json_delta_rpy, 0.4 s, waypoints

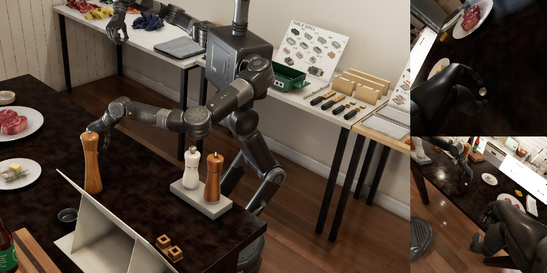R 373 -400 301, -16 20 -97, 76 64 0, 15, tips 17 26 107, 18 68 107, 6 44 74, -10 40 66, -21 39 60. L 603 24 53, -1 0 -100, -80 61 0, 35, tips 15 -21 125, 24 -72 125, 6 -72 126, -10 -40 66, -21 -39 59. Base. Camera 941 1566 1056, -40 -76 -52, -90 43 7

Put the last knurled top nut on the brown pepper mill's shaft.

{"right": {"position": {"x": 0.1, "y": -0.2, "z": -0.1}, "thumb": {"thumb_x": 0.0, "thumb_y": 0.0, "thumb_z": 0.1}, "index": {"index_x": 0.0, "index_y": 0.1, "index_z": 0.1}, "middle": {"middle_x": 0.0, "middle_y": 0.1, "middle_z": -0.1}, "ring": {"ring_x": 0.1, "ring_y": 0.0, "ring_z": 0.1}, "little": {"little_x": 0.3, "little_y": 0.1, "little_z": -0.4}}, "left": {"position": {"x": 15.4, "y": -1.4, "z": -26.1}, "rotation": {"roll": 0.1, "pitch": -0.7, "yaw": 0.5}, "thumb": {"thumb_x": -0.1, "thumb_y": -0.1, "thumb_z": 0.0}, "index": {"index_x": 0.2, "index_y": -0.2, "index_z": 0.2}, "middle": {"middle_x": 0.0, "middle_y": -0.1, "middle_z": 0.3}, "ring": {"ring_x": 0.0, "ring_y": 0.0, "ring_z": 0.1}, "little": {"little_x": 0.2, "little_y": 0.0, "little_z": 0.1}}, "base": {"forward": 0.0, "left": -0.1, "turn_left": 0.0}}
